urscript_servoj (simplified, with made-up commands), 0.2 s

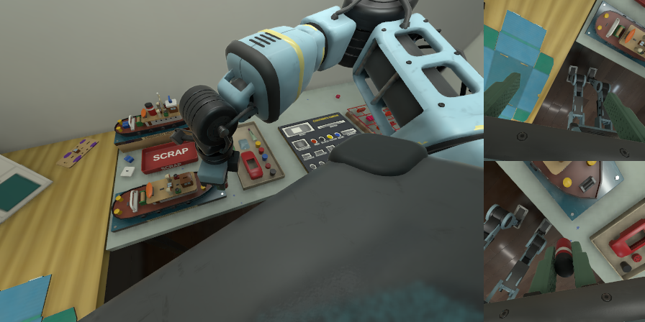R joints 131 32 -106 127 -83 76 43, 364 -103 147, 0 0 -100, 76 -65 0, 20. L joints 12 137 35 107 137 -89 37, 398 297 402, 0 0 -100, 0 -100 0, 110. Torso joints 419. Base. Head -32 54. Camera 168 -39 516, 49 -31 -81, -54 -84 0
right: servoj([2.2950, 0.5566, -1.8517, 2.2214, -1.4558, 1.3246, 0.7478])
right: rq_move(209)
left: servoj([0.2146, 2.3844, 0.6183, 1.8725, 2.3984, -1.5512, 0.6508])
left: rq_move(0)
set_torso([0.419])
set_base([0.000, 0.000, 0.0000])
set_head([-0.5660, 0.9498])

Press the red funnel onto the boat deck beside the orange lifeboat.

right: servoj([2.2945, 0.5545, -1.8514, 2.2186, -1.4548, 1.3249, 0.7469])
right: rq_move(220)
left: servoj([0.2133, 2.3839, 0.6174, 1.8708, 2.3977, -1.5519, 0.6489])
set_base([0.023, -0.008, 0.0996])
